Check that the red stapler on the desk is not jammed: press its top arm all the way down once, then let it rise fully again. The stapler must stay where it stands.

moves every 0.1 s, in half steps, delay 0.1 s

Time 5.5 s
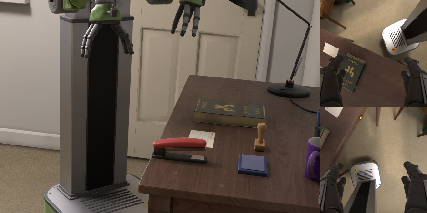C519 R465599662510598485411502455126t518426647i518574647m482574647r482426647e420569729 L527587709481596477479518596126t518574647i518426647m482426647r482574647e505562782

hold
Rt500508503i500496502m500496502r500504502
Rt500537510i500481507m500481507r500519507
Rt500569507i500458510m500458510r500542510
Rt500592489i500446508m500446508r500554508
Rt500580476i500450502m500450502r500550502
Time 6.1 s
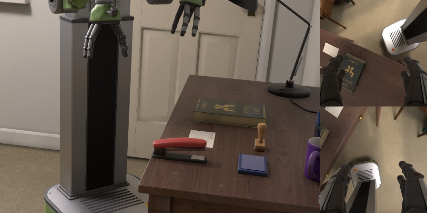C519 R465599662510598485411502455060t518474657i518550655m482550655r482450655e420569729 L527587709481596477479518596126t518574647i518426647m482426647r482574647e505562782

Rt500547478i500468499m500468499r500532499
Rt500521486i500491499m500490499r500510499
Rt499517487i500483498m500497499r500503499
Rt495506494i500472489m500496492r500504492
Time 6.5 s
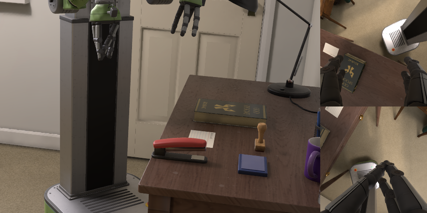C519 R465599662510598485411502455000t518523644i518532658m482512656r482488656e420569729 L527587709481596477479518596126t518574647i518426647m482426647r482574647e505562782

Rt488490500i500472473m500494475r500506475
Rt484478503i500480457m500499458r500501458
Rt487482501i500487459m500504463r500496463
Rt495489500i500497472m500505474r500495474
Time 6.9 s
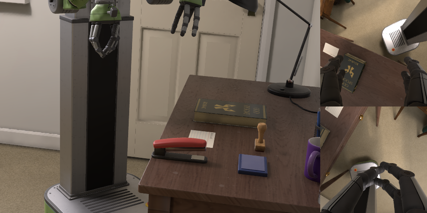C519 R465599662510598485411502455000t505508646i518510630m482506627r482494627e420569729 L527587709481596477479518596126t518574647i518426647m482426647r482574647e505562782

Rt497494499i500504488m500500488r500500488
Rt498496500m500502495r500498495
Ri500500496
R508498490499502498500t500501500m500502500r500498500
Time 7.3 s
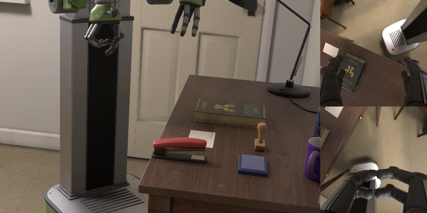C519 R465599662510598485411502455000t500499646i518512610m482509608r482491608e420569729 L527587709481596477479518596126t518574647i518426647m482426647r482574647e505562782

R521494473497504497500t500500501
R534490454496508495500t500501500
R547488439494510492500t500501500i500499499
R555486428491512491500t500501501
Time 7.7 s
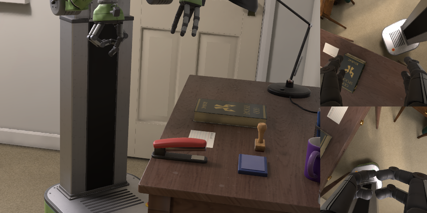C519 R471597655512598483409503459000t500499646i518512609m482511608r482489608e426571720 L527587709481596477479519596126t518574647i518426647m482426647r482574647e505562782

R559484422491514491500t500501501
R560484420492514488500
R560486420492512488500
R560488420490512489500
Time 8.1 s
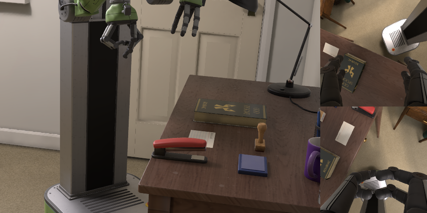C519 R484595638517596477406508468000t500500647i518511608m482511608r482489608e436573705 L527588708481596477479518596126t518574647i518426647m482426647r482574647e505562782

R561488421490514489500
R561488421491514486500
R561488421491512486500
R560490420491512486500
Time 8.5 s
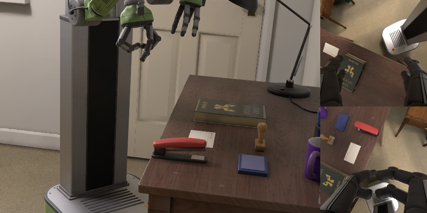C519 R497592620522593470404515476000t500500647i518511608m482511608r482489608e446573691 L527588708481596478479518596126t518574647i518426647m482426647r482574647e505562782

R561492421491512486500
R561494421491514486500
R561496421491514486500
R556498426491512486500
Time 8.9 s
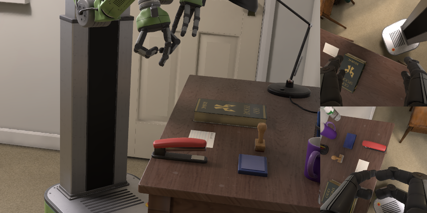C519 R511591602526589463404522485000t500500647i518511608m482511608r482489608e455570679 L527588708481596478479518596126t518574647i518426647m482426647r482574647e505562782

R550502433492510488500
R540504444495508489500
R532504459496506491500
R518502476495504494500
